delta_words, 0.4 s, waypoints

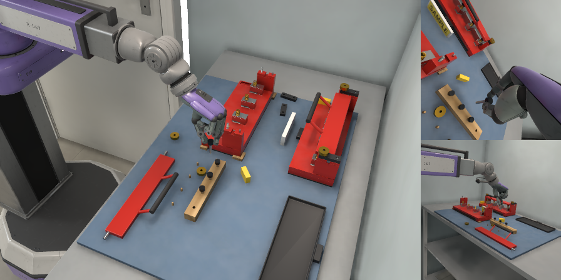R -2 654 681, -5 96 -29, 97 -1 -23, 0, tips 16 39 121, 16 65 123, 7 34 77, -8 30 70, -17 30 62. Base. Camera 820, 0 69 72, 100 0 0

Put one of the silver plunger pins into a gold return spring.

R right 36 up 15 away 93 cw 4 open 1t501508497i501491498m500499495r500500495l501500497 B500500500
